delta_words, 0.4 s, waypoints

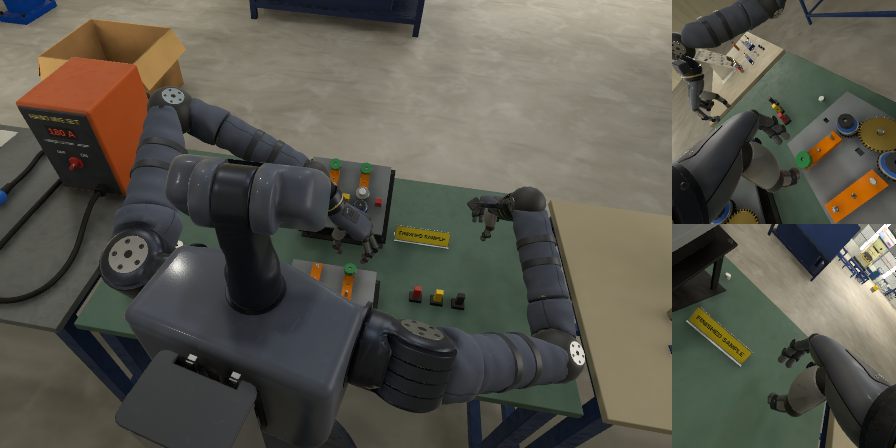R 415 805 731, 0 100 0, 1 0 100, 48, tips 15 15 124, 24 78 126, 6 78 125, -10 40 65, -21 39 59. L 69 788 619, 0 100 0, -95 0 31, 45, tips 15 -17 124, 23 -77 126, 6 -77 125, -10 -40 66, -21 -39 59. Base. Camera 938, 3 74 67, 100 -4 0

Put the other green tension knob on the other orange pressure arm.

R right 0 open 1t500499500i499500499m500500500r500500500l500500500 L away 1 tipaway 0 open 1t500500500i500500500m500500500r500500500l500500500 B500500503
